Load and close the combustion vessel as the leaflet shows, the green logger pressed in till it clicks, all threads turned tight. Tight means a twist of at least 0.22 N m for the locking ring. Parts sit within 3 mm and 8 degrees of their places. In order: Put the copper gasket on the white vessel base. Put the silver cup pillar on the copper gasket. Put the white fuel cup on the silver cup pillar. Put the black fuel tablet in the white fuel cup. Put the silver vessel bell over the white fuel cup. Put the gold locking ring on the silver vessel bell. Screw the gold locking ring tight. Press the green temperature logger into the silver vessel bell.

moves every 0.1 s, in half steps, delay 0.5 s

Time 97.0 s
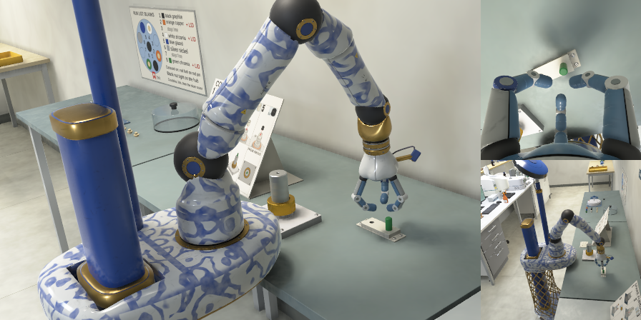C520 R570658570503600502465503406029t500477633i519511633m481511633e528537528

hold
hold
hold
R503514506
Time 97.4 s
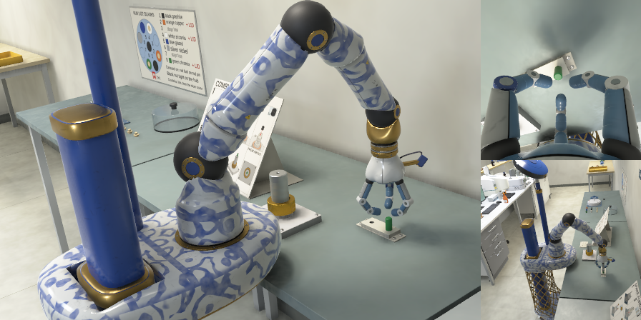C520 R571659569500600500465500406029t500477633i519511633m481511633e530540527

R505528510
R505532508
R502530502t500503500i497498500m502498500
R498524500t500505500i495497500m504497500
R500514500t500505500m505497500
R500506500t500504500i495497500m505498500
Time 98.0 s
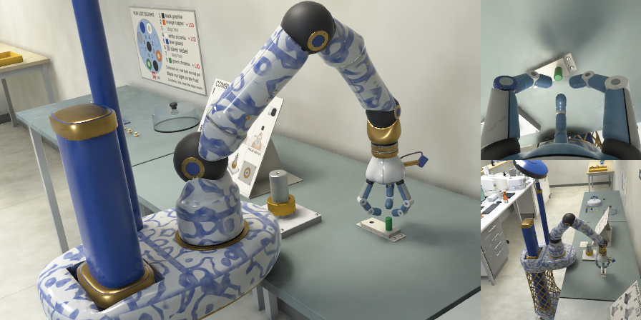C520 R571661570500600500465500406029t500477633i519511633m481511633e532542528

R500502500t500504500i495497500m505498500
Rt500504500i495497500m505497500
Rt500504500i495497500m505497500
Rt500501499i497498498m502498498
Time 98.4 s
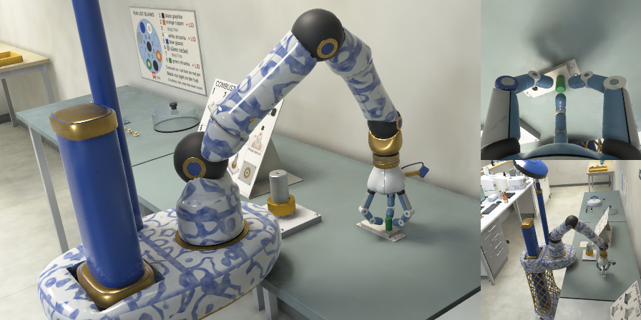C520 R572667570500600500465500406022t500481633i516510633m483510633e535545529

Rt500504496i492495494m507496494
Rt500508493i488493489m512493489
Rt500510493i487493489m513493489
R498496500t500509494m512493490
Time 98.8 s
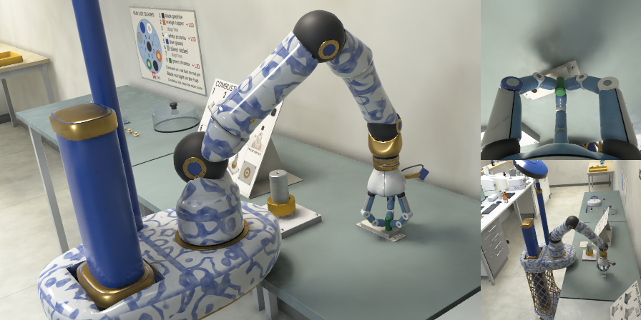C520 R572667570500600500465500406013t500485633i512507634m488507633e535545529

R498478500m512493491
R494460503500498498500
R475454512503496492500i488493491
R452454524509492485500
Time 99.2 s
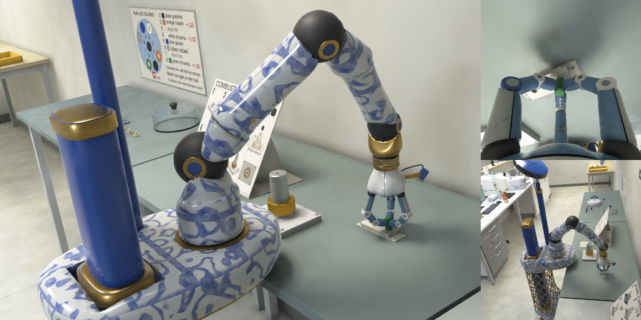C520 R572668570500600500465500406010t500485632i511506632m488506632e535545529

R432450532510490481500
R423448539512490481500
R419448541511488485500
R419448541507488489500
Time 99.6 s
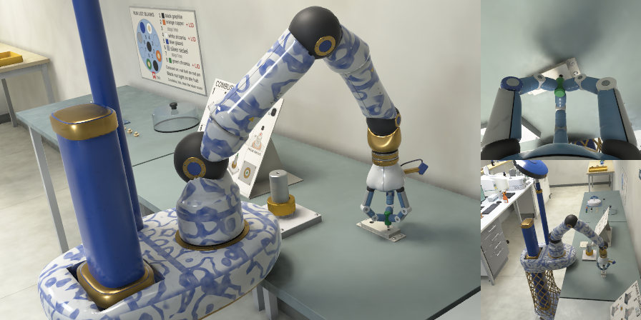C520 R571662571502600500466501406010t500486632i510506632m488506632e529539529

R419450541506488496500
R419450541504488500500
R421450541500488504500
R421454543497486508500
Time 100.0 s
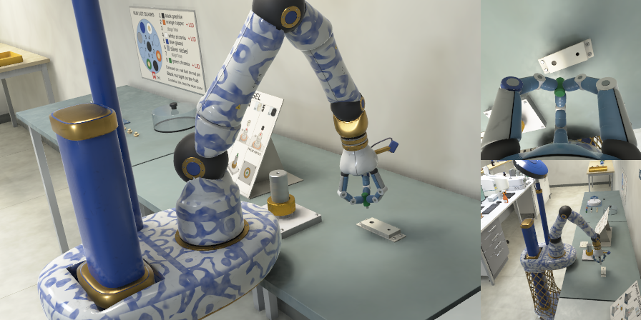C520 R556651578516598509474513404010t500486632i510506632m488506632e510525533

R418462547493486515500e413490544
R416468549490488519500e443496535
R420478547488488519500e521500492
R433490538488490519500e586506471
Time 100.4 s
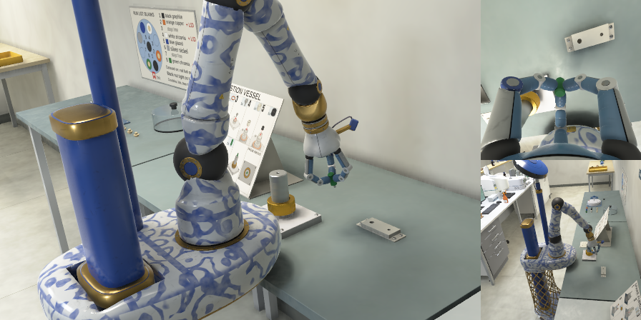C520 R538639587520597513483517403010t500486632i510506632m488506632e488518537

R456498528489494515500
R472502520493496511500
R483502511
R492500503498498502500
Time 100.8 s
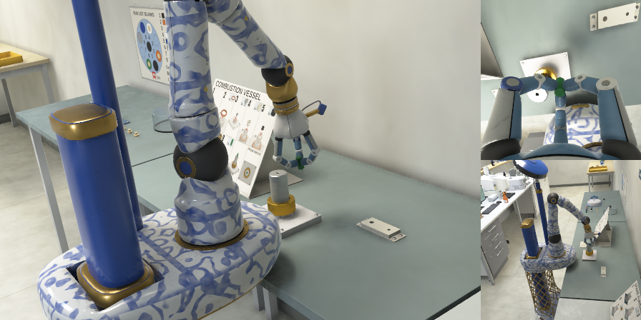C520 R519632597510599507491508401010t500486632i510506632m488506632e477516543

hold
R500500502500500502500
hold
hold
